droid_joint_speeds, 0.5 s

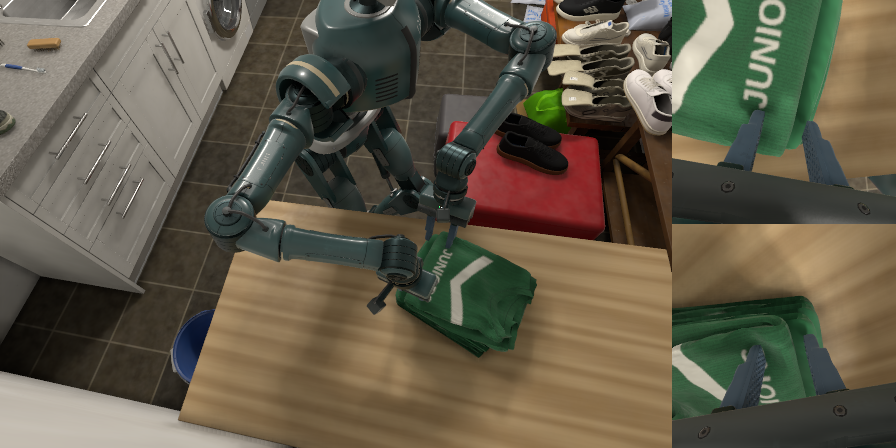R joints 91 79 -97 110 -86 73 111, 421 -354 905, 12 18 -98, -98 -15 -14, 39. L joints 96 -12 -103 81 -94 60 13, 399 -212 908, 18 -31 -93, -98 -15 -14, 39. Torso joints 364. Base. Camera 528 -641 1738, -36 33 -87, 76 64 -8

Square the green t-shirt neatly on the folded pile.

[-0.03, 0.01, -0.01, 0.01, -0.04, -0.06, 0.01, 0.64, -0.01, -0.01, -0.03, 0.00, -0.04, -0.02, 0.03, 0.65, 0.000, 0.000, 0.000, 0.000]
